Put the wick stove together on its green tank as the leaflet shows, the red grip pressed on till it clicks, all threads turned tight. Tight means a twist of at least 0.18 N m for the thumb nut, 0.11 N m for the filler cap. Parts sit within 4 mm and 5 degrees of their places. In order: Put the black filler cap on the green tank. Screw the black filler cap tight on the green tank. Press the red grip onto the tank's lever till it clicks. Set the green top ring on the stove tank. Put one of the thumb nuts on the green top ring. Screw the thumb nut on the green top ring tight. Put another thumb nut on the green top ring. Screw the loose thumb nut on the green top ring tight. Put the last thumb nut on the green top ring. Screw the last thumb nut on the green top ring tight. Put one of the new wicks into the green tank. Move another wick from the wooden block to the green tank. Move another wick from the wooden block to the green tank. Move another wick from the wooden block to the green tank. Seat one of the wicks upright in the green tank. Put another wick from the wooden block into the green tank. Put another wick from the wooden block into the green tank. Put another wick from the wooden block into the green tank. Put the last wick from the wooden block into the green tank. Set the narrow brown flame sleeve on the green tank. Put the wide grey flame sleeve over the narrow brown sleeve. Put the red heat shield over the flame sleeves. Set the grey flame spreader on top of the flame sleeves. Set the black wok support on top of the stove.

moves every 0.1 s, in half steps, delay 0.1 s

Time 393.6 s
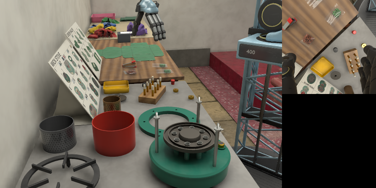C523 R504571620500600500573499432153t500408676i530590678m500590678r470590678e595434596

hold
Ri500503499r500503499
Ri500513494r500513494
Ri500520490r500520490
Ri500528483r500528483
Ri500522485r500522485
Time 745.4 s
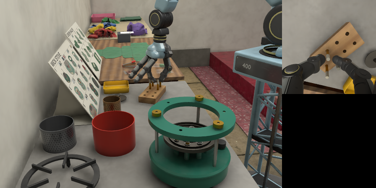C523 R516614567494600497409494459014t500480676i530625657m500517678r470625657e561441539

Rt500505498i500499501m500492497r500498502
Rt500513494i500496503m500480491r500493506
Rt500516493i500491507m500477489r500493506
Ri500492506r500492506
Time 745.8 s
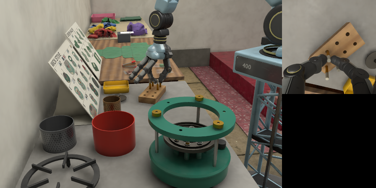C523 R516615567494600497409493459006t500484675i530624658m500513677r470624658e561441539

R500496500i500492506m500478490r500492506
R500482500i500492506r500492506
R500464498i500492505r500492505
R502444494t500513494i500492505m500479490r500492505e529466464
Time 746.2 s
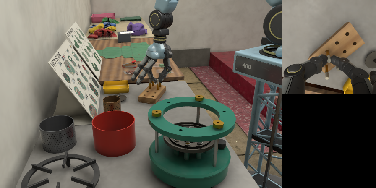C523 R515614567494600497409493459004t500485675i530613666m500512677r470613666e562440539

R503432486500498500500t500513495i500492505r500492505e536460453
R507430466500492500500i500492505m500480491r500492505
R508434444500488500500t500512495i500492504r500492504
R510442425500484500500m500481491
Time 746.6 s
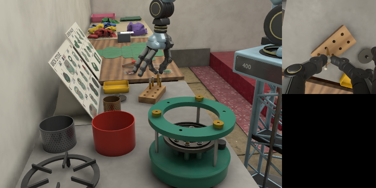C523 R516601564494600497410493457004t500485675i530603673m500512677r470603673e569433530

R513452407500480498500i500496502m500482492
R515460389500476498500t500511495i500496501r500496501
R518464377498474498500i500497501
R518464373498472500500m500483492r500498501
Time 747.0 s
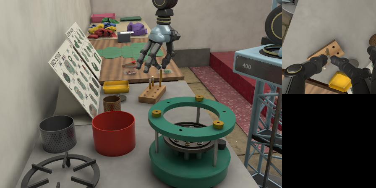C523 R519590545494600497417494445004t500485675i530596676m500512677r470597675e579424516

R518466371498472500500
R518466371498472500500
R520466371498472498500
R520466371498472498500
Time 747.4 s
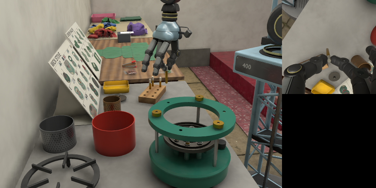C523 R523583519495600496429494430004t500485675i530594676m500512677r470595676e590419503

R518466369498472498500
R518466369498472500500
R518466371498472500500
R518466371498472498500
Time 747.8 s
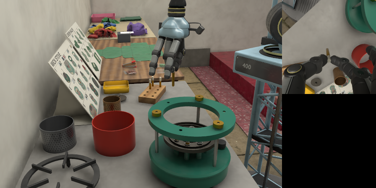C523 R527576493496600496444494417004t500485675i530594676m500512677r470595676e601416494

R516466371498472498500
R516466369496472500500
R518466371496474500500
R516470373496474498500
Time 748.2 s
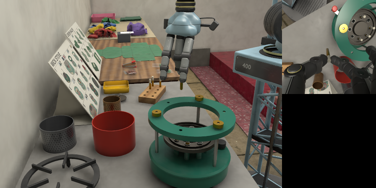C523 R531569466498600495462495408004t500485675i530594676m500512677r470595676e609415488

R513478379498474498500
R513488387498476498500
R514498397496478500500
R511510409496480500500
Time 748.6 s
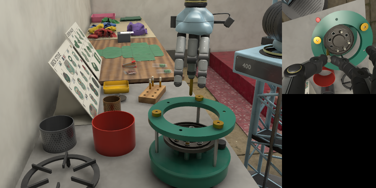C523 R534564442499600495479495402004t500485675i530594676m500512677r470595676e609415485

R508524422498484498500
R505536434498486498500
R506548448498490500500
R505560462498492500500
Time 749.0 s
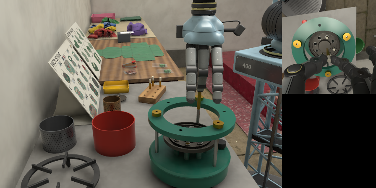C523 R536568425501600495491495401004t500485675i530594676m500512677r470595676e598417482

R504566476
R499562488498498500500e435520487
R500546496
R502524500
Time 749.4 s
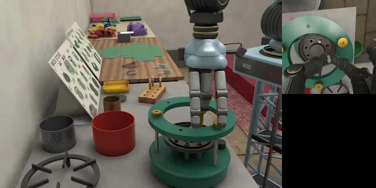C523 R537581419501600495495495400004t500485675i530594676m500512677r470595676e584421477

R502508500
hold
hold
hold
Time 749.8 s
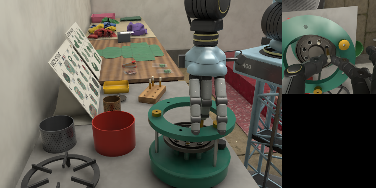C523 R537584419501600494495494400004t500485675i530594676m500512677r470595676e581422477

R500514502496498504500
R500526506494498506500
R500528506
R502520502t500508497m500487495
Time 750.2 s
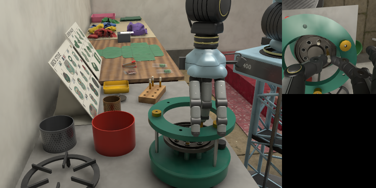C523 R537587420499600492496492400004t500485675i530594676m500512677r470595676e579422477

R502516500t500503499m500495498
R500512500t500499500m500501500
R498508500
Rt500499500
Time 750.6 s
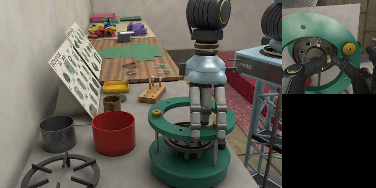C523 R537591420499600491496491400006t500484675i530594676m500513678r470595676e577424475

R500500500t500499500m500500499
Rt500499500m500501500
Rt500499499
hold
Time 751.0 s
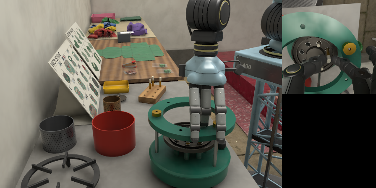C523 R537591420499600491496491400009t500483676i530594676m500515677r470595676e576424475

hold
Rt500499500i500513494m500501500r500512494
Rt500499501i500517491m500502500r500517491
Rt500498501i500517490r500520488
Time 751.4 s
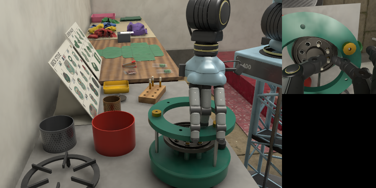C523 R537591420499600491496491400010t500482675i530597675m500515677r470597675e576424475

Ri500516489r500516489
Ri500514490r500513490
R500496500t500497501m500503501
R500482500t500496501i500505496m500504501r500505496
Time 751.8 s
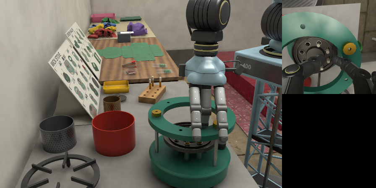C523 R537591420499600491496491400013t500481675i530617664m500517677r470617663e576424475

R500466504t500496500
R499452516i500501499r500501499
R498448532
R494456554i500501499m500501500r500501499
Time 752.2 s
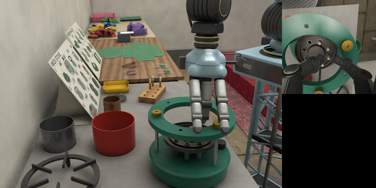C523 R537585421498600491496491400020t500477676i530624658m500520678r470624658e582421478

R492470576500502498500i500502498r500503497
R488490599
R487504619
R486514629502502500500i500503497
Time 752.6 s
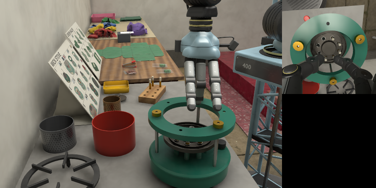C523 R535578436499600491495491401021t500477676i530623659m500521678r470622659e593417485

R485518635
R485520635
R483518637502502498500
R485518637
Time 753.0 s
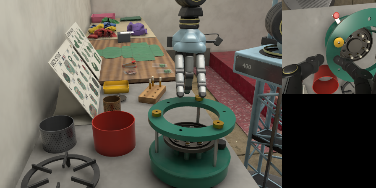C523 R532582463499600490495490401021t500477676i530622659m500521678r470622659e595417492

R485520637504502498500
R485520637504502500500
R483518635504504500500
R483518635
